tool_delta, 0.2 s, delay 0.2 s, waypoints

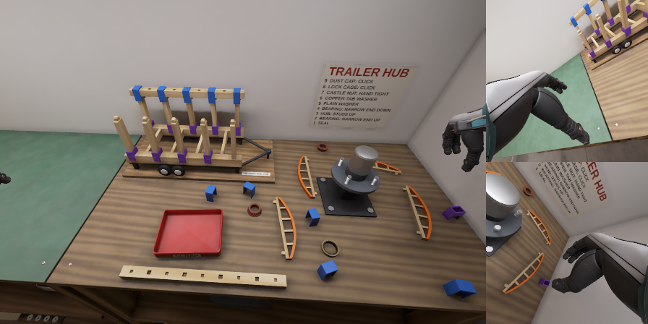R 492 331 365, 28 95 -17, 22 11 97, 50, tips 15 14 124, 21 79 126, 4 79 126. L -470 322 233, 0 100 0, 25 0 -97, 96, tips 15 12 123, 21 -106 124, 4 -106 125. Base. Head -14 44. Camera 563, 0 69 72, 100 0 0

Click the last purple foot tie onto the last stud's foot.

R456524607509499475499t500500500i500500500m500500500 L501500499 B500500500
